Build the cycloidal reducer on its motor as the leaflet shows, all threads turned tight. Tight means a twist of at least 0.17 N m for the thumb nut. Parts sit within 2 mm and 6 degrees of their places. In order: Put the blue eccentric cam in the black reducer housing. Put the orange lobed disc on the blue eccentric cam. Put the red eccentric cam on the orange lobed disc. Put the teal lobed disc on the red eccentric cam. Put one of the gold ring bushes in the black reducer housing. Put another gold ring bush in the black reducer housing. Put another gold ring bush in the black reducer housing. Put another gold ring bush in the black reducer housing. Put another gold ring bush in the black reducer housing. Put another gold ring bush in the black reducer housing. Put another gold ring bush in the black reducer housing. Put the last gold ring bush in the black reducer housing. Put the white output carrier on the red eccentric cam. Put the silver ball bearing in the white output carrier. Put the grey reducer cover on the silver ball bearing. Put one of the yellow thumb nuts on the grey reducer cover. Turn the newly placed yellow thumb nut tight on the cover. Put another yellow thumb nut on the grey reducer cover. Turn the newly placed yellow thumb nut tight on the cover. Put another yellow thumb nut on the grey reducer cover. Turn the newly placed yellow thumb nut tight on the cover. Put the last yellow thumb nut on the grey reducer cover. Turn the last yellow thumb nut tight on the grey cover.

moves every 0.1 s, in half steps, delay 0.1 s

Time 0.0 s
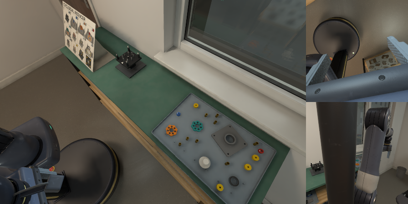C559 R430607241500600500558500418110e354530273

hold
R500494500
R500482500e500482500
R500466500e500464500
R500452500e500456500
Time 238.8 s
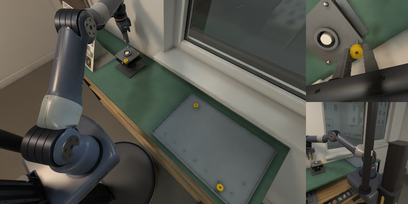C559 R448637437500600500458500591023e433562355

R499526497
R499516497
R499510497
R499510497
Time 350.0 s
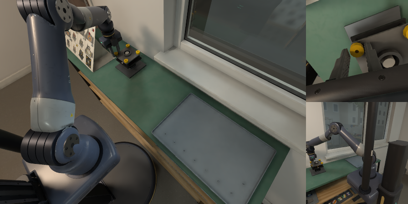C559 R432646419500600500567500575030e425544345

R502498501500384500500
R500498500500384500500
R500498500500386500500
R497498501500384500500
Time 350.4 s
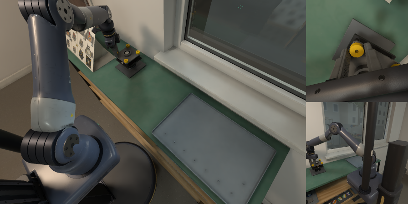C559 R432646420500600500486500599030e425545346

R497498501500384500500
R497498501500400500486
R499498497500478500500
R502498497500560500500
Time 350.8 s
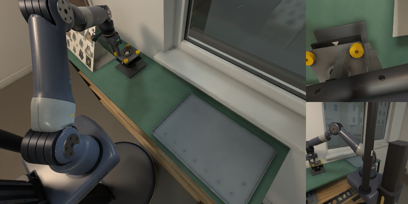C559 R432646421500600500417500556027e425545346

R503498495500598500500
R502498494500606500500
R502500494500608500500
R502500494500606500490
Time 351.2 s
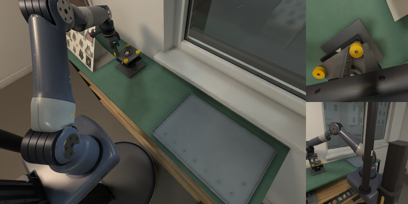C559 R432646420500600500463500593024e425545346

R500500493500608500500
R500498493500606500500
R500498493500606500500
R499500494501606498500
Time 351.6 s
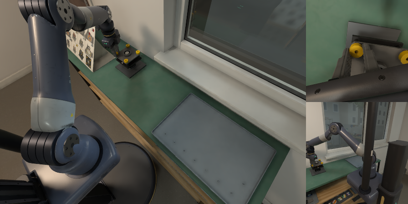C559 R432646420500600500541500591024e425545346

R499500494501606498500
R497500493500608500500
R497500493500608500500
R496498495500606500500
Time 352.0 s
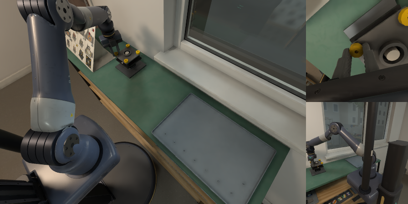C559 R432646419500600500594500533024e425544345

R498498496500606500500
R498498496500600500510
R498498496500562500506
hold
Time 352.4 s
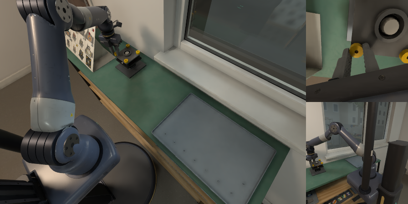C559 R431646419500600500590500457025e425544345

hold
R500498500500492500500
R501498498500458500500
R502498497500422500500
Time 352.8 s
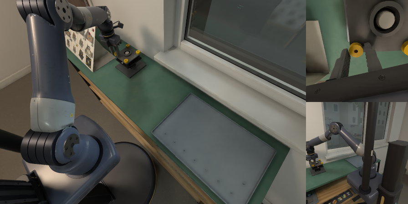C559 R431646419500600500587500451030e425544345

R503498495500404500500
R502498497500400500500
R504498498500400500500
R503498499500400500500
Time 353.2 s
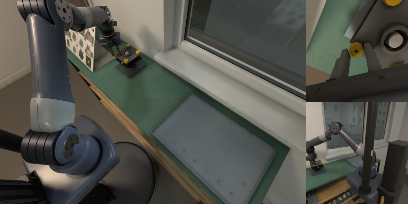C559 R431646419500600500599500515030e425544345

R503498499500400500500
R503498499500400500500
R503498499500402500500
R501498498500408500487
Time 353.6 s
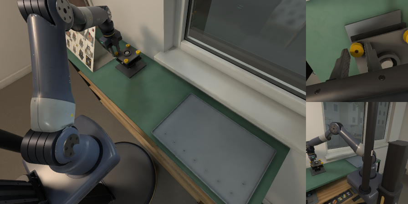C559 R432646419500600500562500579030e425545346

R501500498500442500500
R501500498500478500500
hold
hold
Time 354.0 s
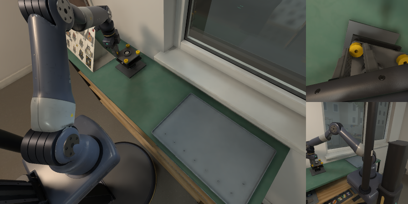C559 R432646420500600500521500598023e425545346

R499498497500502500492
hold
hold
R499500494500544500500
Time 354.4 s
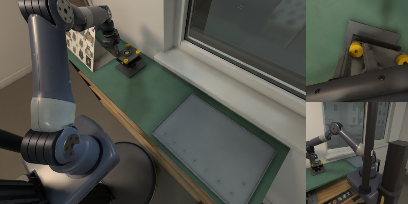C559 R432646420500600500522500598023e425545346

R499500494500588500500
R497500493502604501500
R497500493502604501500
R496500495500604500500
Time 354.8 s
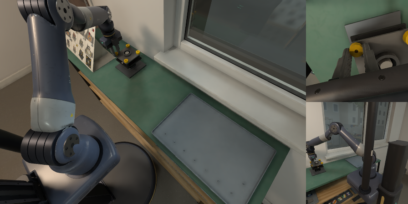C559 R432646419500600500574500567023e425544346

R498500496500598500500
R498498496500562500500
R499498497500524500500
hold
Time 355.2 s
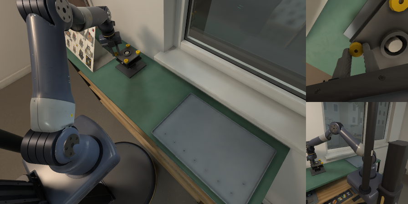C559 R432646419500600500598500517024e425544345

hold
R498498499500548500500
R497498501500598500500
R498498499500614500500
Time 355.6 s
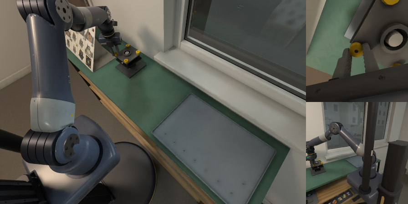C559 R431646419500600499600500492023e425544345

R497498498503610499500
R499498497503570499500
R499498497500526500500
R501498498500506500500
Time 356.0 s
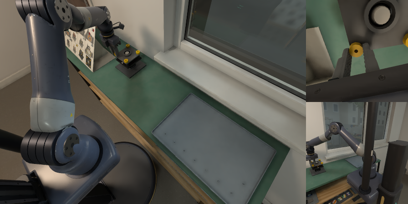C559 R431646419500600500577500436024e425544345

hold
hold
R501498498500500500510
R501498498500500500506
hold
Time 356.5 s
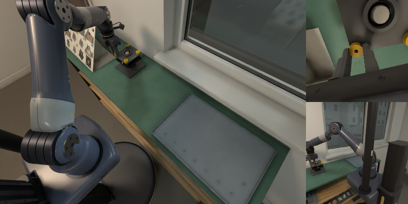C559 R431646419500600500576500435025e425544345

hold
R499498497500492500500
R501498496500456500500
R503498495500416500500
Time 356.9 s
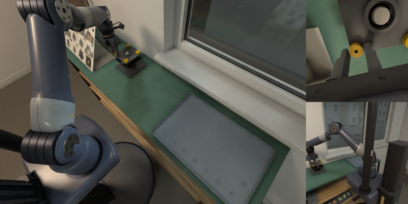C559 R431646419500600500580500440030e425544346

R505498496500398500500
R504498498500394500500
R501498498500394500500
R501498498500402500487
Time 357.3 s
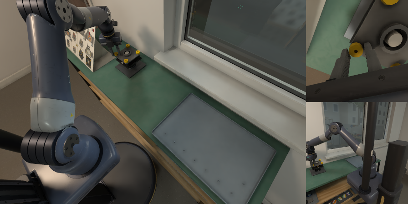C559 R431646419500600500599500512030e425544345

R501498498500438500500
hold
R499498497
hold
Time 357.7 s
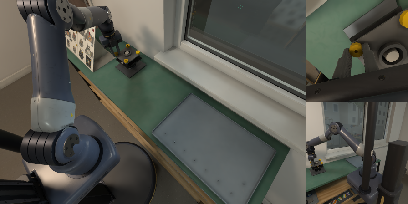C559 R432646419500600500588500548023e425544345

R499498497500500500492
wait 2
R499498497500548500500
R498498496500598500500
R497498498502616501500
R497498498502610501500
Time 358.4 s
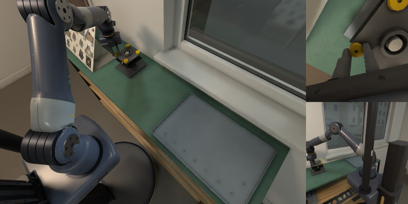C559 R431646419500600500600500504024e425544346

R499498497500570500500
hold
R501498498
hold
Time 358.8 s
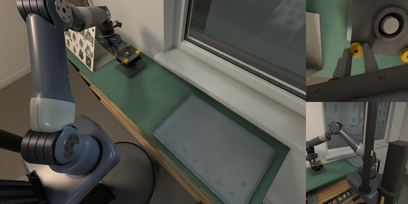C559 R431646419500600500593500464023e425544345

R501498498500502500510
R501498498500502500507
hold
hold
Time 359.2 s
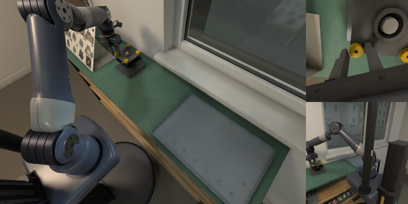C559 R431646419500600500593500464030e425544345

R499496497
R499480497
R496456492500502500520
R481426478500516500500
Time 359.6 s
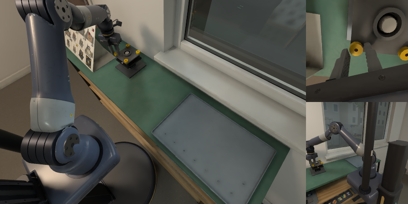C559 R431643419500600500593500463030e425544345

R464406461500530500500
R448400445501540498500
R441410435500544500500
R443434439500536500500
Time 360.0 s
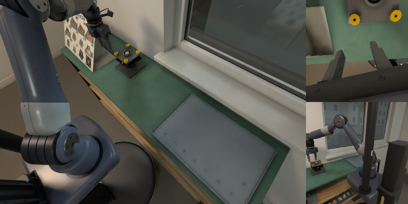C559 R422624410500600500582500442050e421532334

R454460451500526500500
R471488468499514502500
R489508485
R496512495
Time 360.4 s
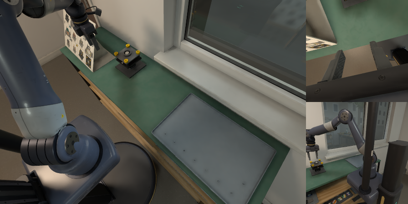C559 R414617401500600500571500430050e417523323

hold
R501500498500500500500
hold
hold
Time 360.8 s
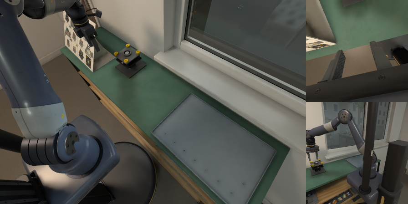C559 R413618401500600500571500430050e417524324

hold
hold
hold
hold
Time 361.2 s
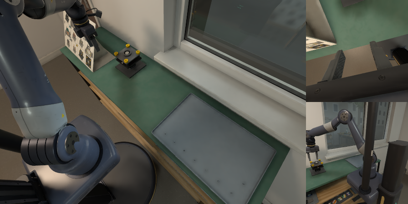C559 R413618401500600500571500430050e417524324

hold
hold
hold
hold
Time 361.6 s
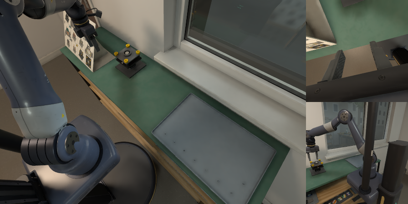C559 R413618401500600500571500430050e417524324

done
